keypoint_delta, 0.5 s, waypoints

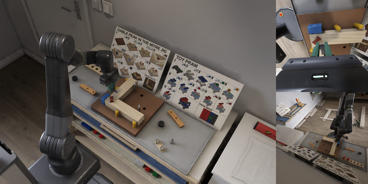R -149 1069 955, 8 100 -6, 59 0 81, 16. Base. Camera 1226, 0 75 66, 100 0 0

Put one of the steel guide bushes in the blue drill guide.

R415557551512499509494499483 B500500500
